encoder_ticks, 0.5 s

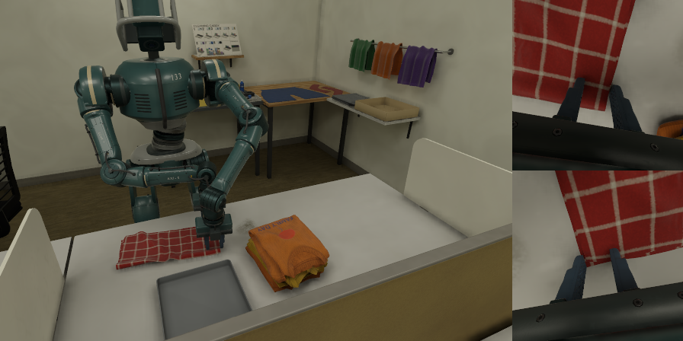R joints 41 -5 -74 77 37 -94 80, 358 96 19, 1 -2 -100, -12 -99 2, 33. L joints 77 11 -117 61 -77 67 -140, 478 82 17, -21 1 -98, 13 99 -2, 35. Torso joints 428. Base. Camera 1276 -63 706, -83 31 -46, 35 94 0
2515,1992,1201,2919,2474,976,2956,33,2928,2172,717,2740,1174,2807,450,35,428,0,0,2048

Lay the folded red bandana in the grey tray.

2510,1989,1198,2900,2469,992,2949,33,2918,2168,716,2728,1172,2802,444,35,428,0,0,2048
